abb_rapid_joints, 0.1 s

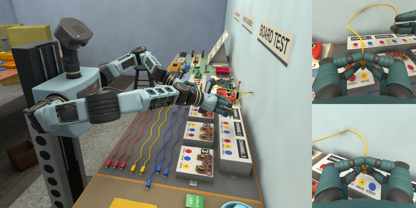R joints 112 16 -111 77 -138 36 -14, 723 11 152, 90 30 -32, 34 -94 7, 0, tips 19 -4 109, 19 8 109, -19 13 129, -19 -11 130. L joints 120 60 -114 125 -142 50 -10, 586 168 124, 90 -19 -40, -19 -98 3, 0, tips 19 4 109, 19 -8 109, -19 -14 130, -19 10 130. Torso joints 482. Base. Camera 612 -814 539, -21 88 -43, 97 22 -1
T_ROB_R: MoveAbsJ [111.6,16.2,-111.4,76.7,-137.6,36.4,-13.9], vmax, fine, tool0;
T_ROB_R: g_MoveTo 0.0;
T_ROB_R: Set_thumb [18.6,-4.2,109.3];
T_ROB_R: Set_index [18.6,8.2,109.1];
T_ROB_R: Set_middle [-18.6,12.7,129.2];
T_ROB_R: Set_ring [-18.6,-10.9,129.7];
T_ROB_L: MoveAbsJ [119.7,60.1,-113.8,124.9,-141.6,50.2,-10.0], vmax, fine, tool0;
T_ROB_L: g_MoveTo 0.0;
T_ROB_L: Set_thumb [18.6,4.2,109.2];
T_ROB_L: Set_index [18.6,-8.2,109.3];
T_ROB_L: Set_middle [-18.6,-13.6,130.0];
T_ROB_L: Set_ring [-18.6,10.1,129.9];
Set_torso [481.9];
Set_base [0.0,0.0,0.0];

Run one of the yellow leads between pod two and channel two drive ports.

T_ROB_R: MoveAbsJ [109.9,15.7,-111.2,76.4,-141.1,36.9,-11.5], vmax, fine, tool0;
T_ROB_R: Set_thumb [18.6,-3.1,107.6];
T_ROB_R: Set_index [18.6,5.2,107.3];
T_ROB_R: Set_middle [-18.6,3.4,125.2];
T_ROB_R: Set_ring [-18.6,-1.1,125.0];
T_ROB_L: MoveAbsJ [117.1,59.0,-113.9,124.5,-145.9,50.4,-6.7], vmax, fine, tool0;
T_ROB_L: g_MoveTo 0.1;
T_ROB_L: Set_thumb [18.6,3.2,107.9];
T_ROB_L: Set_index [18.6,-5.5,107.7];
T_ROB_L: Set_middle [-18.6,-4.4,126.8];
T_ROB_L: Set_ring [-18.6,1.5,126.9];
Set_base [0.1,0.1,0.0];
